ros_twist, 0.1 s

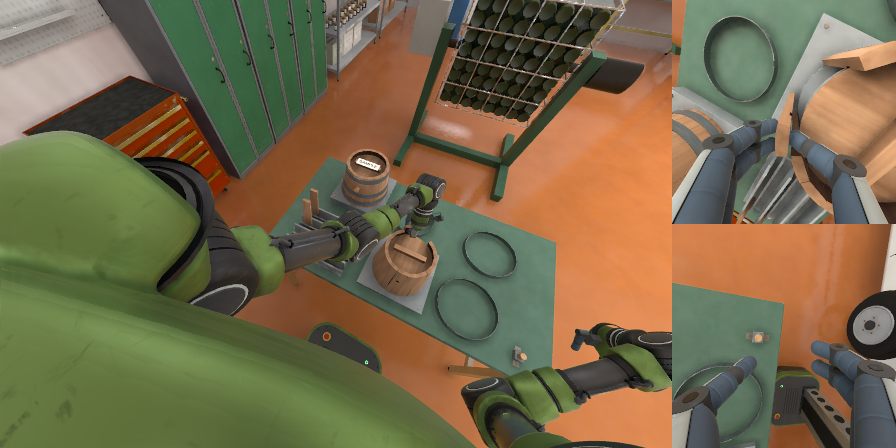R 428 -576 264, -23 -26 -94, -93 -24 30, 59, tips 0 -39 145, 12 37 146, -12 37 146. L 640 -5 200, 20 9 -98, -90 -39 -22, 8, tips 0 12 145, 12 -13 146, -12 -13 146. Base. Camera 94 31 1003, 44 25 -86, 50 -87 0

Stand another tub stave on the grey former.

right_twist: {linear: {x: 0.000, y: 0.000, z: 0.000}, angular: {x: 0.00, y: 0.00, z: 0.00}}
right_gripper: {position: 0.059}
right_thumb: {thumb_x: 0.000, thumb_y: 0.000, thumb_z: 0.000}
right_index: {index_x: 0.000, index_y: 0.000, index_z: 0.000}
right_middle: {middle_x: 0.000, middle_y: 0.000, middle_z: 0.000}
left_twist: {linear: {x: -0.024, y: -0.002, z: -0.014}, angular: {x: 0.00, y: 0.00, z: 0.00}}
left_gripper: {position: 0.000}
left_thumb: {thumb_x: 0.000, thumb_y: 0.000, thumb_z: 0.000}
left_index: {index_x: 0.000, index_y: 0.000, index_z: 0.000}
left_middle: {middle_x: 0.000, middle_y: 0.000, middle_z: 0.000}
cmd_vel: {linear: {x: 0.000, y: 0.000}, angular: {z: 0.00}}
